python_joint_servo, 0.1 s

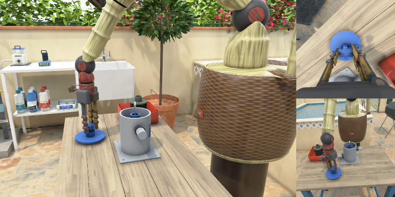R joints 12 46 35 67 0 31 -164, 663 -137 860, 0 0 -100, -47 -88 0, 44. Torso joints 398. Camera 549 844 1291, -14 -94 -30, -99 15 0
arm.servo_j([0.214, 0.811, 0.617, 1.167, -0.005, 0.538, -2.865])
arm.gripper.move(0.044)
torso.move(0.398)

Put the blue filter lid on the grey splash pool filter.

arm.servo_j([0.214, 0.777, 0.616, 1.189, -0.005, 0.550, -2.865])
arm.gripper.move(0.034)
